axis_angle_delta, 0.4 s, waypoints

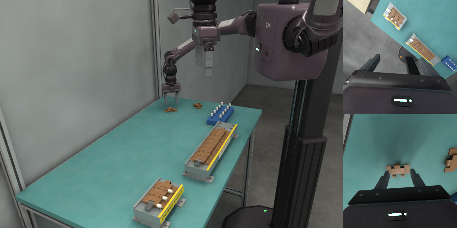R 454 -555 56, 1 0 -100, -99 -12 -1, 58. L 438 264 481, 0 0 -100, 0 -100 0, 110. Base. Camera 614 1037 684, -9 -91 -41, -99 11 -3

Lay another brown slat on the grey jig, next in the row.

right position: 0.5 1.2 -2.1
left position: 0.0 0.0 0.0; rotation: -0.50 -0.86 0.10 0.1
base: 0.0 0.0 0.0
